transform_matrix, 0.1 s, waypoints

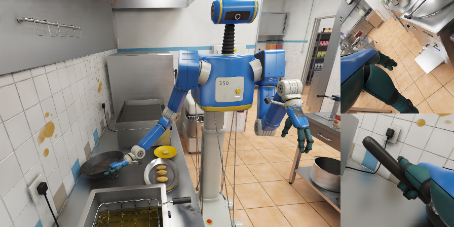R 233 -677 67, 52 -34 -79, 22 -84 50, 0, tips 57 101 76, 22 46 80, 5 42 72. L 468 139 401, 0 0 -100, -100 0 0, 96, tips 15 12 123, 21 -106 124, 4 -106 125. Base. Camera 1085 -393 793, -93 6 -37, 8 100 -2
right matrix: 0.827 0.219 0.518 0.233 0.432 -0.836 -0.337 -0.677 0.360 0.503 -0.786 0.067; gripper: 0.000; thumb: 0.057 0.101 0.076; index: 0.022 0.046 0.080; middle: 0.005 0.042 0.072
left matrix: 0.000 -1.000 -0.003 0.468 -1.000 0.000 0.003 0.139 -0.003 0.003 -1.000 0.401; gripper: 0.096; thumb: 0.015 0.012 0.123; index: 0.021 -0.106 0.124; middle: 0.004 -0.106 0.125
base: 0.000 0.000 0.000

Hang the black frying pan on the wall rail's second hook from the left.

right matrix: 0.840 0.207 0.502 0.243 0.445 -0.792 -0.418 -0.677 0.311 0.575 -0.757 0.097; gripper: 0.001; thumb: 0.065 0.095 0.080; index: 0.022 0.045 0.075; middle: 0.005 0.042 0.066
left matrix: 0.000 -1.000 -0.001 0.467 -1.000 0.000 0.001 0.139 -0.001 0.001 -1.000 0.401
